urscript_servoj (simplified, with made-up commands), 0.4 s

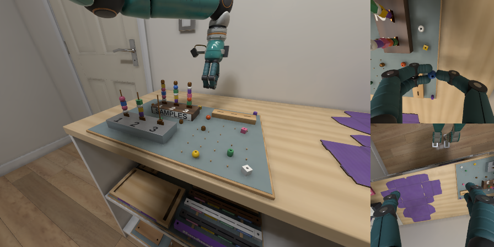R joints 134 73 -67 108 127 -109 -16, 371 -172 388, 0 0 -100, 0 100 0, 126, tips 0 -75 146, 12 74 147, -12 74 147. L joints 94 50 -62 64 -94 94 41, 612 227 87, -5 -2 -100, 99 13 -5, 7, tips 0 15 129, 12 -8 130, -12 -10 131. Torso joints 432. Base. Head 34 29. Camera 178 51 194, 73 49 -48, 56 -83 0
right: servoj([2.3319, 1.2722, -1.1637, 1.8808, 2.2234, -1.9108, -0.2843])
right: rq_move(0)
right: set_thumb([0.000, -0.075, 0.146])
right: set_index([0.012, 0.074, 0.147])
right: set_middle([-0.012, 0.074, 0.147])
left: servoj([1.6320, 0.8715, -1.0795, 1.1207, -1.6423, 1.6459, 0.7182])
left: rq_move(242)
left: set_thumb([0.000, 0.015, 0.129])
left: set_index([0.012, -0.008, 0.130])
left: set_middle([-0.012, -0.010, 0.131])
set_torso([0.432])
set_base([0.000, 0.000, 0.0000])
set_head([0.5929, 0.5037])

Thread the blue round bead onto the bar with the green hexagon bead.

left: servoj([1.6312, 1.0573, -1.0247, 1.4192, -1.5626, 1.7353, 0.6656])
left: rq_move(246)
left: set_thumb([0.000, 0.013, 0.129])
left: set_middle([-0.012, -0.008, 0.130])
